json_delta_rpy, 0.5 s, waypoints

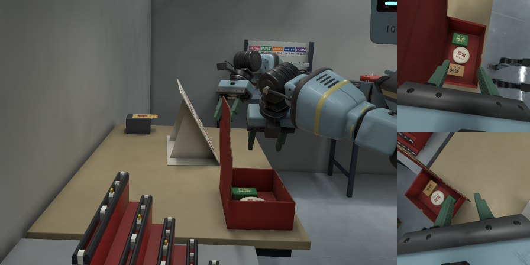R 664 -184 222, 37 50 -79, 72 -68 -9, 44. L 585 78 207, -1 -56 -83, -100 2 -1, 59. Base. Camera 790 1085 484, -4 -97 -24, -100 3 4

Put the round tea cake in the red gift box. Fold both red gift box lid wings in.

{"right": {"position": {"x": 10.5, "y": 4.4, "z": 20.3}, "rotation": {"roll": 7.9, "pitch": -11.5, "yaw": 31.1}, "grip": 0.38}, "left": {"position": {"x": 54.8, "y": 86.9, "z": 45.5}, "rotation": {"roll": -15.7, "pitch": 2.5, "yaw": -2.9}, "grip": 0.40}}
